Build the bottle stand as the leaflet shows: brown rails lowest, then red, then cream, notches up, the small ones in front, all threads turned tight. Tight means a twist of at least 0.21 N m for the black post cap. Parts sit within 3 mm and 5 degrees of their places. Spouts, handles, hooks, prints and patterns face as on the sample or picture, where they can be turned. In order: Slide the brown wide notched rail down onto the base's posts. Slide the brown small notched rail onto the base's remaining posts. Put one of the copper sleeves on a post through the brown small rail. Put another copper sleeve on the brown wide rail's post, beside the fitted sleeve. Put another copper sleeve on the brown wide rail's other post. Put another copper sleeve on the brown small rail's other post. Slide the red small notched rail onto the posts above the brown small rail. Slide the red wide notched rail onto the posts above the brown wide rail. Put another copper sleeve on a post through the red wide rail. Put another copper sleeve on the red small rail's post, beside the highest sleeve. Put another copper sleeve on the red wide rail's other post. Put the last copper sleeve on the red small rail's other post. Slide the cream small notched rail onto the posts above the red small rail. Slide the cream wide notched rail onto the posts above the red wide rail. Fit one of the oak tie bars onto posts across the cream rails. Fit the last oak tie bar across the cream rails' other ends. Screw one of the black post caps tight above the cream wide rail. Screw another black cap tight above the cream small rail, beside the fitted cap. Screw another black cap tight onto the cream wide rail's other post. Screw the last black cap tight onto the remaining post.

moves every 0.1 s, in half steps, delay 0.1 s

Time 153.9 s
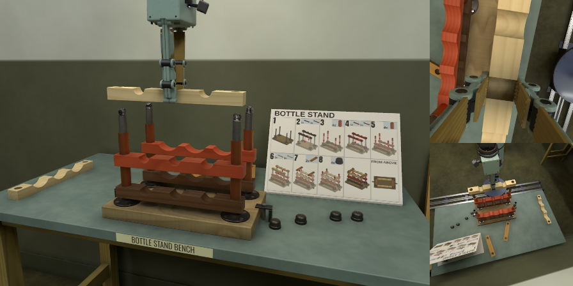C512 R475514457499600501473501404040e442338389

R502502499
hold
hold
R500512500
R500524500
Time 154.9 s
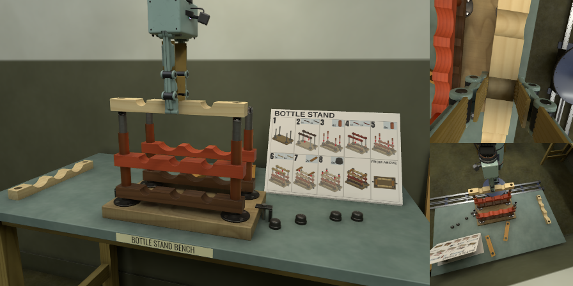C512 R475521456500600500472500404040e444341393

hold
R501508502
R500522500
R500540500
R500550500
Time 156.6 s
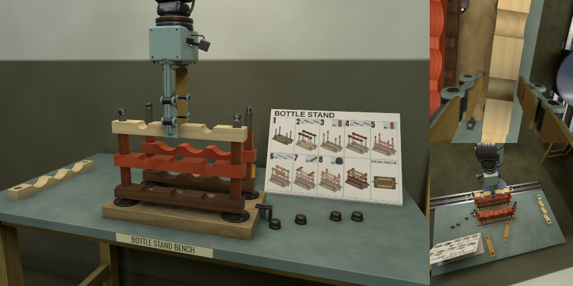C512 R475536456500600500472500404055e449350403

R498466501
R494448502500498500500
R488442507500496500500
R462442523500490500500
R435452541500484500500
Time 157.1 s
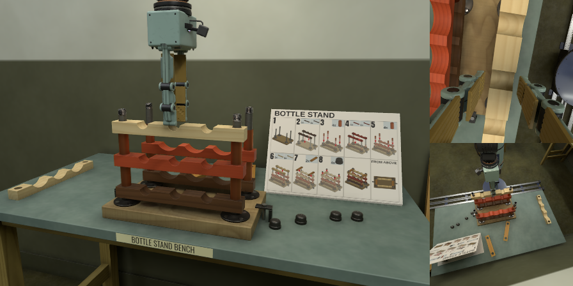C512 R474526457500600500473500404055e445344397

R417466553498478501500
R409478557498476501500
R406486559500476500500
R405490561501476502500
R405494561501476504500
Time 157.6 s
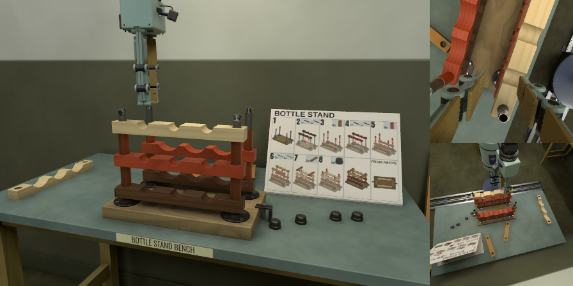C512 R453517471501600499492500400055e430341399

R405500561501474504500
R405508561501472504500
R406514559503472503500
R408524558503470503500
R409534557503466503500
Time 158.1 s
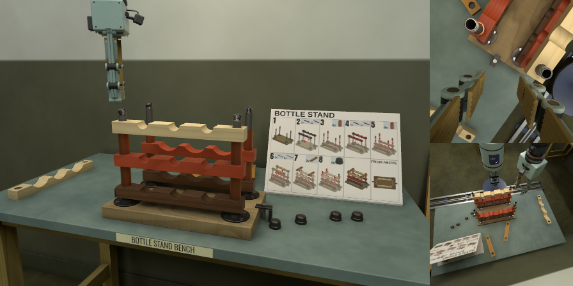C512 R424518488501600499520499402055e413348411

R412546557503464503500
R417554553503464503500
R423564551503464503500
R427574547503462503500
R434580542504462505500
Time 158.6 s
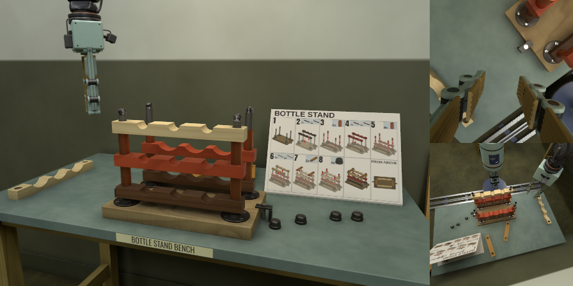C512 R404529501501600498548498412055e403358423

R438584541504462505500
R439586540504462502500
R435586541504462502500
R432582543504464502500
R433578545503466503500
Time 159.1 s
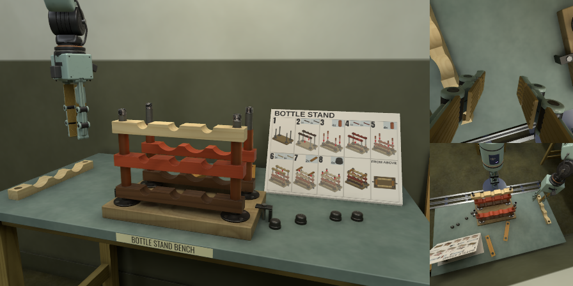C512 R386551513501600498576498435055e391376439

R429576546503468503500
R425572547504472502500
R423566548505474503500
R424562550505476503500
R438560541504482502500
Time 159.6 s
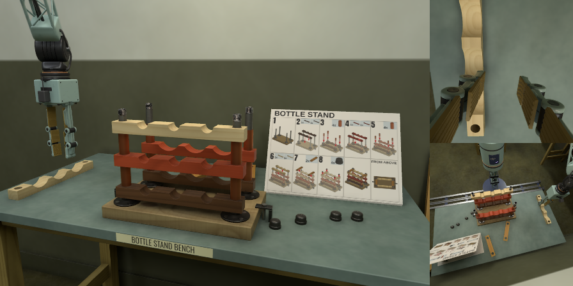C512 R366571525501600498591498459055e378397450

R452556530504488502500
R474544519505492503500
R489530509
R498514504
hold
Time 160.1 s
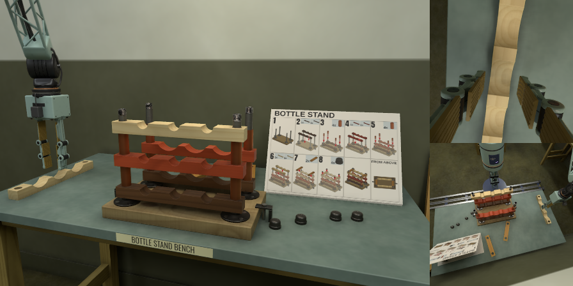C512 R355583532501600499595499470055e371411456

R500500500
hold
R500502500500500500500
hold
R500508500
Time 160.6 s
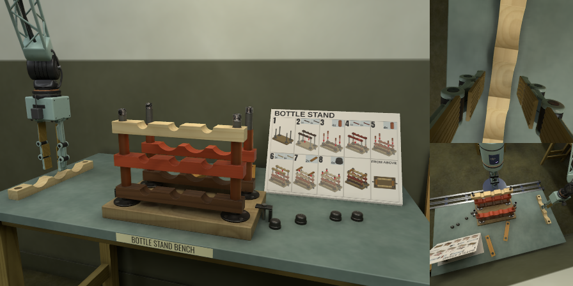C512 R354584533500600500595500469055e371411456

R500520500
R500536500
R500548500
R500548500
R500532500
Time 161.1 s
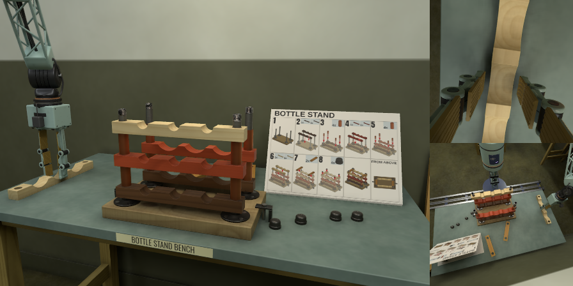C512 R354592533500600499595500469055e371416458

R502516499500500500474
hold
R500504500
hold
hold
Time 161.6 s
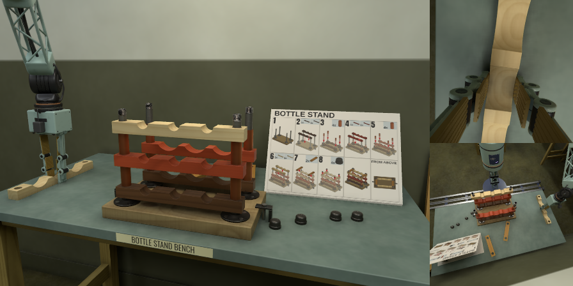C512 R354595533500600499595500470039e370420459

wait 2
R500488500
R502470499
R504438499500502500500
R509414498500504500500
R526402494500512500500
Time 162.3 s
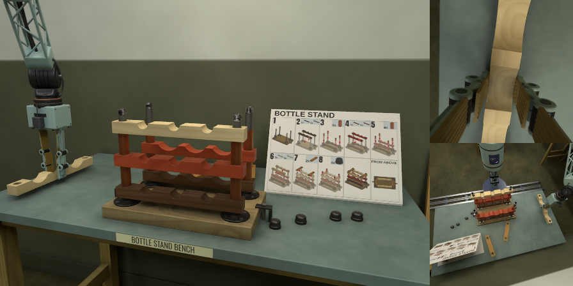C512 R355589532500600500595500469039e371415457

R545404486497520500500
R563412482497526500500
R573420478497530500500
R579426476497534500500
R583432475496536498500
